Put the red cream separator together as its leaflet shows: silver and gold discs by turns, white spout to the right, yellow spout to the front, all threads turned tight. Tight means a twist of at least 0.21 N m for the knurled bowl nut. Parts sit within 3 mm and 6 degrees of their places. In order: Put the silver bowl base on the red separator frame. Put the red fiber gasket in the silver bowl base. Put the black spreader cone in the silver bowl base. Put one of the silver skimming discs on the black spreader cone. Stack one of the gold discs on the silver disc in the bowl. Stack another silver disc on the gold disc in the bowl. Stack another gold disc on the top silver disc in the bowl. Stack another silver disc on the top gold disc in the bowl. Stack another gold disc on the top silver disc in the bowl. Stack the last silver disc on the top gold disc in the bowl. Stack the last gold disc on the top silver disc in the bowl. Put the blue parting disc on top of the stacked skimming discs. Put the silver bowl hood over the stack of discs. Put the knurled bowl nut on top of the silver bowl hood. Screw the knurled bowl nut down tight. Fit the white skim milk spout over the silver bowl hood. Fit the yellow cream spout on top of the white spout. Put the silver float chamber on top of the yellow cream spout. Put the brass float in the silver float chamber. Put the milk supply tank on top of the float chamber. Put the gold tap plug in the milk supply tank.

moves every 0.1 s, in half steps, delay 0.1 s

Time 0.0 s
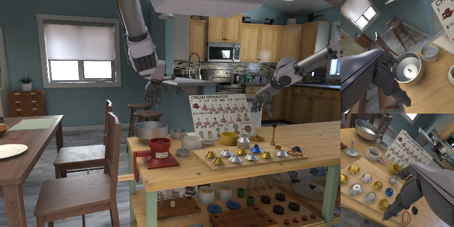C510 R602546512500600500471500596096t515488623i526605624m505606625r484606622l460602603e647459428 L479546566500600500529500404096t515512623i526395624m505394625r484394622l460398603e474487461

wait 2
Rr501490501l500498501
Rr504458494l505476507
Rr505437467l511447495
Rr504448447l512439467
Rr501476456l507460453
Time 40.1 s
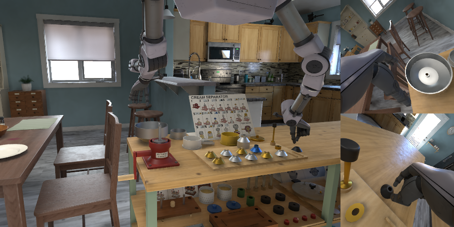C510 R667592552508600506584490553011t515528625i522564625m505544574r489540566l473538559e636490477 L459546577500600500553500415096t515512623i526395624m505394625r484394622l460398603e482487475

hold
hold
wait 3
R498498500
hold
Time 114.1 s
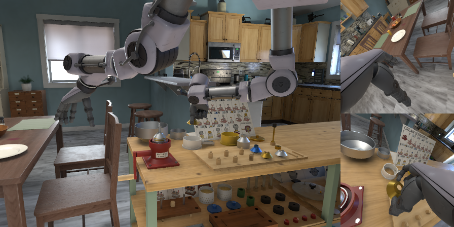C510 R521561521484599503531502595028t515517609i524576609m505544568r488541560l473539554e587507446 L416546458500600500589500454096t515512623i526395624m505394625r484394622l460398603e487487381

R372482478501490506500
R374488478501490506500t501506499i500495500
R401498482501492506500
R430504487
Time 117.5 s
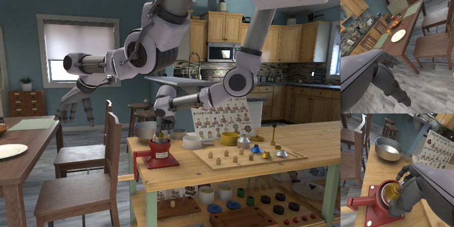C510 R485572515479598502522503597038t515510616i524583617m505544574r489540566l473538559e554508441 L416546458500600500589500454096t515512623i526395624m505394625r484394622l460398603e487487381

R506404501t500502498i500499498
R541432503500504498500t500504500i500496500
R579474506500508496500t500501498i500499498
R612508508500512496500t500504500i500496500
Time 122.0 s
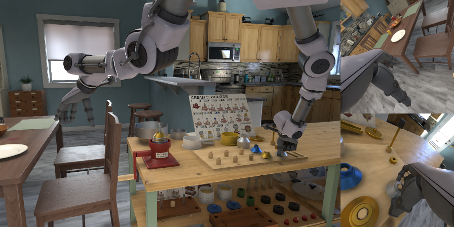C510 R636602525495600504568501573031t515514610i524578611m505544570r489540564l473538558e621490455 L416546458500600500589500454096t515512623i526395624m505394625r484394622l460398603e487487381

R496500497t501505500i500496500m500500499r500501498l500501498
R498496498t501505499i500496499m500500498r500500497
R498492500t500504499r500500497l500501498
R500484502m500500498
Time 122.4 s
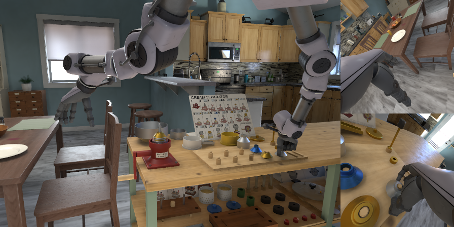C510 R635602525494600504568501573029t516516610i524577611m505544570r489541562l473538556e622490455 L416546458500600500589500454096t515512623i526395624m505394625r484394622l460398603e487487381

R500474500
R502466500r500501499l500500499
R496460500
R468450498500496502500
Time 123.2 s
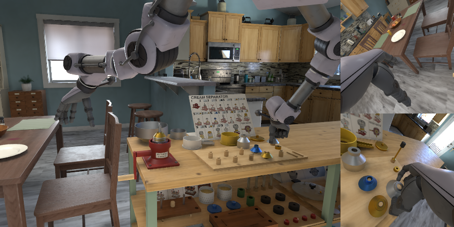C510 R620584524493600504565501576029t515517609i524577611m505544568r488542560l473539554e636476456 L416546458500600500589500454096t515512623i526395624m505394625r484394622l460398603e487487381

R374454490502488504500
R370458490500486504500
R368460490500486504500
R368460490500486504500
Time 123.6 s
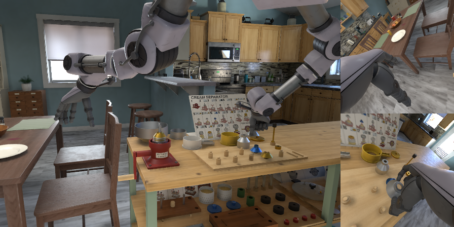C510 R595575522491599505557502582029t515517609i524577611m505544568r488542560l473539554e635476457 L416546458500600500589500454096t515512623i526395624m505394625r484394622l460398603e487487381

R366462491502486504500
R372466490502488504500
R370468490500488504500
R370472490500486504500
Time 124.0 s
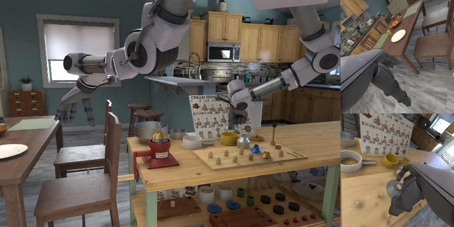C510 R567567520488599505550502587029t515517609i524577611m505544568r488542560l473539554e626487454 L416546458500600500589500454096t515512623i526395624m505394625r484394622l460398603e487487381

R368472490500486504500
R370476488500486504500
R366476491500486504500
R368480490500486504500
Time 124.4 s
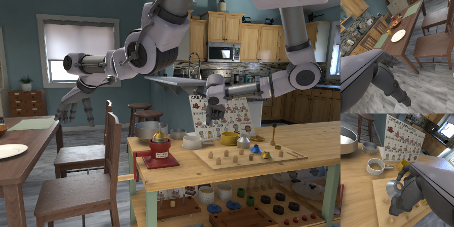C510 R540561518485599504541502591029t515517609i524577611m505544568r488542560l473539554e608501448 L416546458500600500589500454096t515512623i526395624m505394625r484394622l460398603e487487381

R366480489502488504500
R368484488502488504500
R366486489500486504500
R366490491500486504500
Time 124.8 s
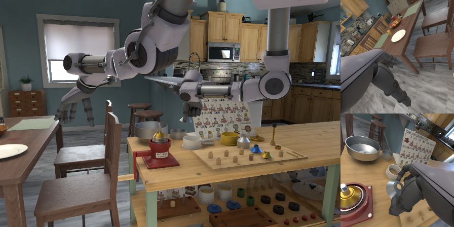C510 R513558516482598503532502595029t515517609i524577611m505544568r488542560l473539554e582509442 L416546458500600500589500454096t515512623i526395624m505394625r484394622l460398603e487487381

R374494492500488504500
R396502491500490504500
R425506493500492504500
R465508496500496502500
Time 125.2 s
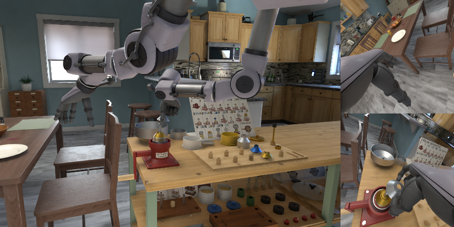C510 R488557515480598502524503597029t515517609i524577611m505544568r488542560l473539554e559509440 L415546458500600500589500454096t515512623i526395624m505394625r484394622l460398603e487487381

hold
hold
hold
hold
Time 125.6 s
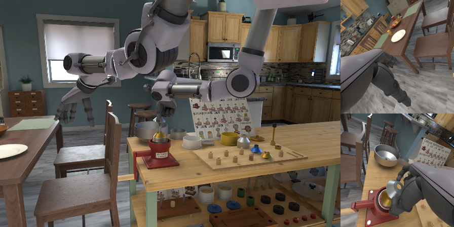C510 R486558514479598502523503597029t515517609i524577611m505544568r488542560l473539554e556508440 L416546458500600500589500454096t515512623i526395624m505394625r484394622l460398603e487487381

hold
R500504500
R500510500
R498524500
R500538500
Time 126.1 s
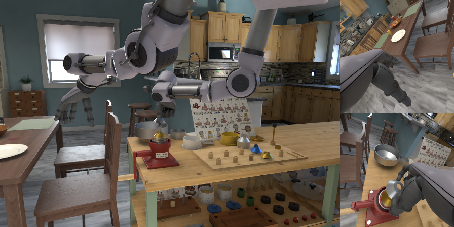C510 R486559514479598502523503597029t515517609i524577611m505544568r488542560l473539554e556508440 L416546458500600500589500454096t515512623i526395624m505394625r484394622l460398603e487487381

R500548500
R502548500
R500544500
R500540500t501502499
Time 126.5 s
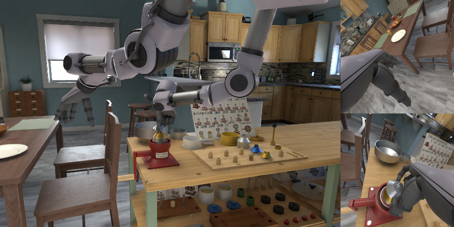C510 R486568514480598502523503597029t515517609i524577611m505544568r488542560l473539554e555508441 L416546458500600500589500454096t515512623i526395624m505394625r484394622l460398603e487487381

R500524500t500501500i500499500
Rt500500501i500500501
Rt500499502i500501502
Rt500499502i500501502
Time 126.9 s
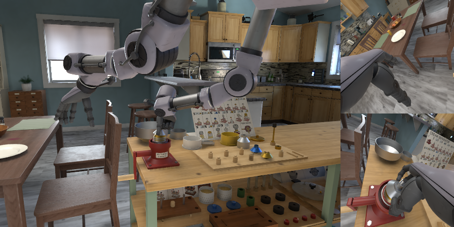C510 R486573514479598502523503597030t515516610i524577611m505544568r488542560l473539554e554508441 L416546458500600500589500454096t515512623i526395624m505394625r484394622l460398603e487487381

Rt500499502i500502502
Rt500497504i500503504
Rt500497505
hold
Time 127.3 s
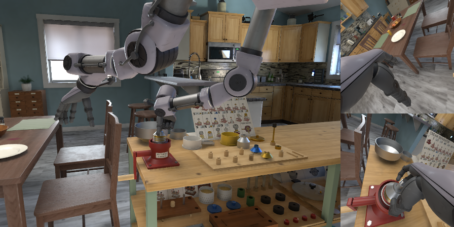C510 R486573514479598502523503597034t515513614i524580615m505544568r488542560l473539554e554508441 L416546458500600500589500454096t515512623i526395624m505394625r484394622l460398603e487487381

Rt500498501i500501501m500500503r500499503l500499502
Rm500500505r500499504l500499504
Ri500501500m500500505r500499505l500499504
Ri500501500m500500504l500500503
Rt500499500l500500502
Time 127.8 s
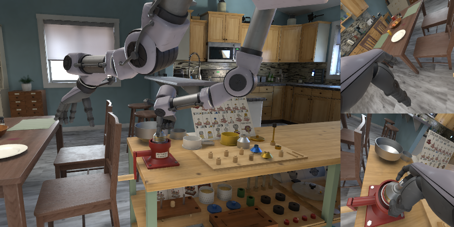C510 R486573514479598502523503597037t515511616i524582617m505544572r489541564l473538557e554508441 L416546458500600500589500454096t515512623i526395624m505394625r484394622l460398603e487487381

Rr500500501
R500496500
R500476500
R500450500
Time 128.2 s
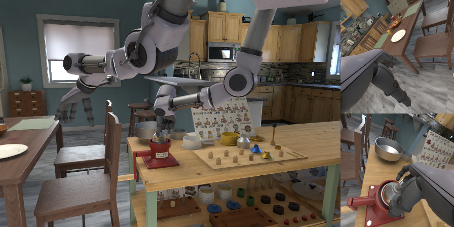C510 R486572514479598502523503597038t515510616i524582617m505544574r489540566l473538559e554508441 L416546458500600500589500454096t515512623i526395624m505394625r484394622l460398603e487487381

R500420500
R506408501t501501498i500499498
R536434501500502498500t501504500i500497500
R573476503500504496500t500501498i500499498
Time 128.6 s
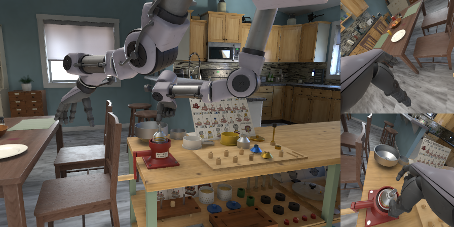C510 R486556515479598502523503597037t515511615i524581616m505544574r489540566l473538559e556508440 L416546458500600500589500454096t515512623i526395624m505394625r484394622l460398603e487487381

R607510505500506496500
R620524505500506496500
R626532506500508496500
R622534505500508496500
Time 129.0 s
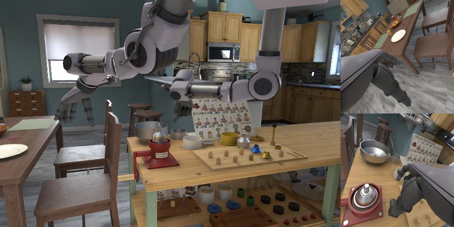C510 R508558515482598503527502596036t515512613i524581614m505544574r489540566l473538559e573510440 L416546458500600500589500454096t515512623i526395624m505394625r484394622l460398603e487487381

R624536507500508496500
R622536507500506496500
R626538506500506496500
R622536505500508496500
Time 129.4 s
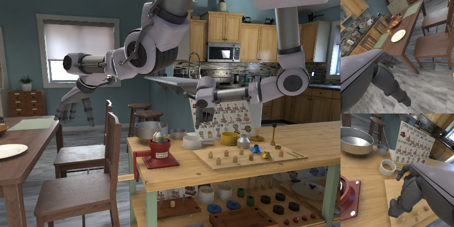C510 R534565516484599503532502595036t515512613i524581614m505544574r489540566l473538559e596506443 L416546458500600500589500454096t515512623i526395624m505394625r484394622l460398603e487487381

R622536505498508496500
R624536505498508496500
R626536506499506494500
R624536505499506494500
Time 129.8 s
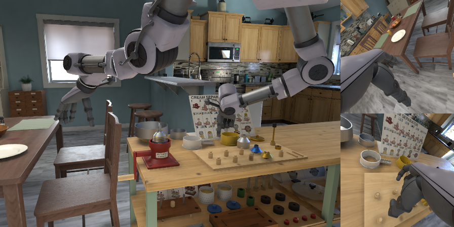C510 R559573517487599503537502593036t515512613i524581614m505544574r489540566l473538559e616496447 L416546458500600500589500454096t515512623i526395624m505394625r484394622l460398603e487487381

R620536505500508496500
R624536507500508496500
R624536507500508496500
R620536505500506496500
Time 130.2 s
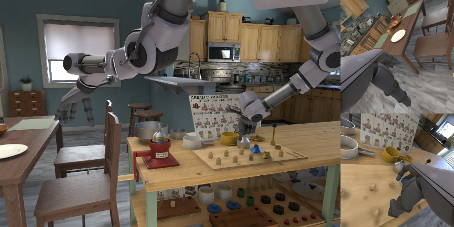C510 R585580518490599503542501591036t515512613i524581614m505544574r489540566l473538559e629486450 L416546458500600500589500454096t515512623i526395624m505394625r484394622l460398603e487487381

R624538505500508496500
R615536504500508496500
R589532503
R563528502498504498500
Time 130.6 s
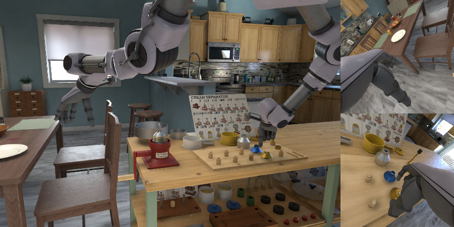C510 R609588519493600503546501589036t515512613i524581614m505544574r489540566l473538559e634480451 L416546458500600500589500454096t515512623i526395624m505394625r484394622l460398603e487487381

R530516500
hold
hold
R500500500
R500502500
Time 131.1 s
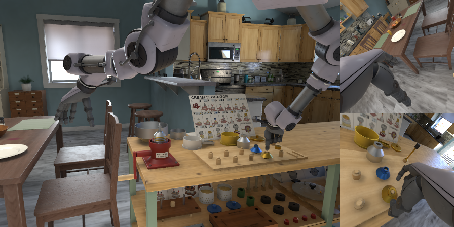C510 R615591519493600502547501588036t515512613i524581614m505544574r489540566l473538559e634480451 L416546458500600500589500454096t515512623i526395624m505394625r484394622l460398603e487487381

R500510500
R500522500
R500540500
R498552500
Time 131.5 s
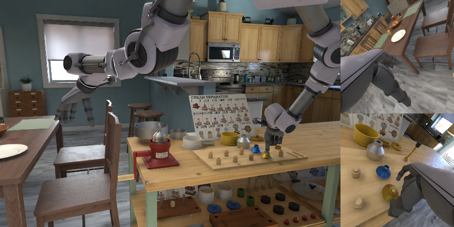C510 R615594519493600502547501588036t515512613i524581614m505544574r489540566l473538559e632482450 L416546458500600500589500454096t515512623i526395624m505394625r484394622l460398603e487487381

R498542498
R500522498t500502498i500498498
R502508500t501505495i500495495
R500506500
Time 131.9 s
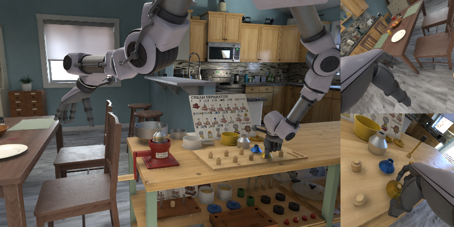C510 R615601519493600502547501588034t515513612i524580613m505544574r489540566l473538559e625489449 L416546458500600500589500454096t515512623i526395624m505394625r484394622l460398603e487487381

R498508500t500504497i500496497
R500508500t500500501i500499501
R500508500m500500499r500500499l500500499
Rl500500498
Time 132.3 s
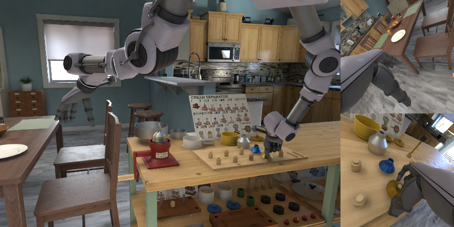C510 R615602519493600502547501588031t516515609i524578610m505543573r489540566l473538559e624490449 L416546458500600500589500454096t515512623i526395624m505394625r484394622l460398603e487487381

Rt500502500i500499500m500500499r500500498
R498506498i500499499
hold
Rt500502500
Rt500503500i500499500
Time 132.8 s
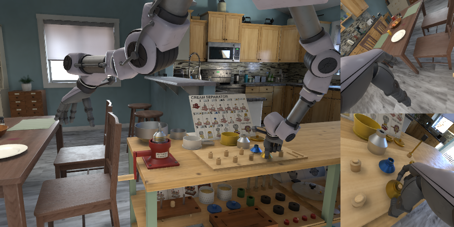C510 R615602519493600502547501588032t516514610i524577610m505544571r489540564l473538558e623490450 L416546458500600500589500454096t515512623i526395624m505394625r484394622l460398603e487487381

R498502496t500505500i500496500m500500499r500500498l500501499
R498498496m500500498l500501498
R500494498t500505499i500496499m500500497r500500497
R500490500r500501498l500500498
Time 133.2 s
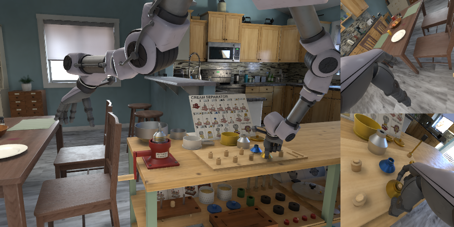C510 R615602519493600502548502588030t515516610i524576610m505544570r489540562l473539556e624490449 L416546458500600500589500454096t515512623i526395624m505394625r484394622l460398603e487487381

R500484500
R500474502t501504498i500496498m500500499
R500466502
R496460500i500496499
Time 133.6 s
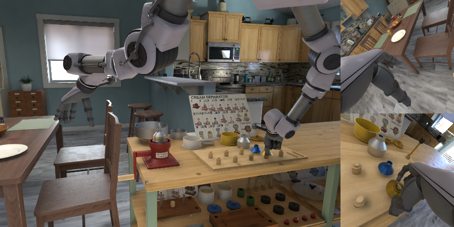C510 R615598519493600502548501588029t515516609i524576610m505544568r488541560l473538555e627487449 L416546458500600500589500454096t515512623i526395624m505394625r484394622l460398603e487487381

R469450498500498500500t501505499i500494499
R439440496502496502500
R411438495502494504500
R395442495500494504500
